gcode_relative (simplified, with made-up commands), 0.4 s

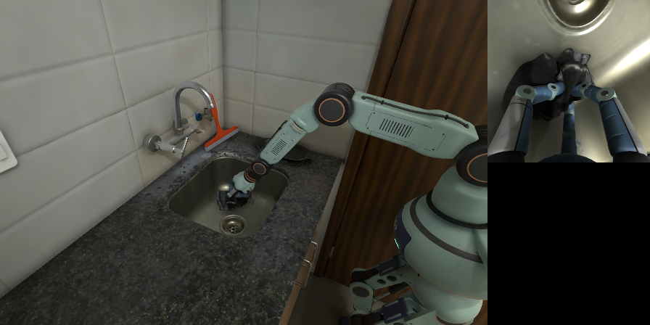R 683 -119 698, 53 -10 -84, 84 22 50, 9, tips 0 -15 144, 6 6 142, -12 7 144. Camera 370 712 1480, 25 -78 -57, -95 -32 2

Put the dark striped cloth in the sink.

G91 G1 X0.1 Y-0.3 Z-1.4 A0.0 B0.0 C0.0 S18.6
